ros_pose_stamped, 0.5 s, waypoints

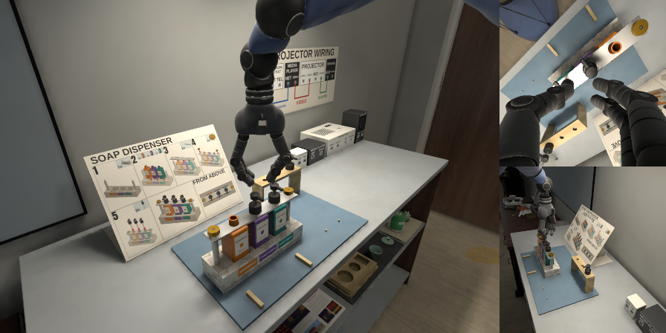R 634 227 1052, 0 0 -100, 57 82 0, 27, tips 0 -25 176, 15 25 178, -15 24 178. Base. Camera 165 552 1341, 77 -48 -42, -54 -84 -3
pose: {position: {x: 0.6340, y: 0.2270, z: 1.0524}, orientation: {x: -0.297, y: -0.955, z: -0.001, w: 0.002}}
gripper: {position: 0.0275}
thumb: {thumb_x: 0.0000, thumb_y: -0.0254, thumb_z: 0.1761}
index: {index_x: 0.0152, index_y: 0.0248, index_z: 0.1775}
middle: {middle_x: -0.0152, middle_y: 0.0244, middle_z: 0.1780}
base: {forward: 0.0000, left: 0.0000, turn_left: 0.000}

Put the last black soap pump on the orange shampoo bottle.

pose: {position: {x: 0.7492, y: 0.0568, z: 1.0502}, orientation: {x: -0.197, y: -0.980, z: -0.001, w: 0.000}}
thumb: {thumb_x: 0.0000, thumb_y: -0.0256, thumb_z: 0.1761}
middle: {middle_x: -0.0152, middle_y: 0.0241, middle_z: 0.1780}
base: {forward: 0.0000, left: 0.0002, turn_left: 0.000}
